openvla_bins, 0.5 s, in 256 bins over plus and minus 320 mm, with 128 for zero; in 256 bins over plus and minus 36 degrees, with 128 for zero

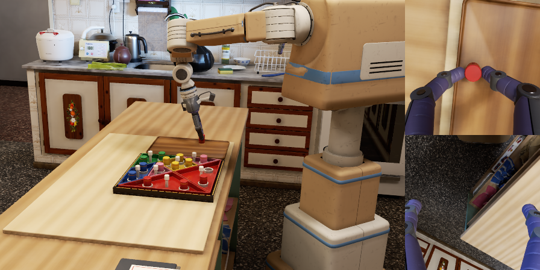R 357 -325 1856, -2 95 31, -89 12 -45, 126, tips 0 -74 146, 0 74 147. L -5 -2 1756, 27 91 30, 1 31 -95, 18, tips 0 19 146, 0 -16 147. Base. Camera 1430, 3 -95 -31

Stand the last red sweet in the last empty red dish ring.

128 128 128 128 128 128 255 128 128 128 128 128 128 128 123 126 128 128 128 4 128 125 127 128 132 126 128 128 128
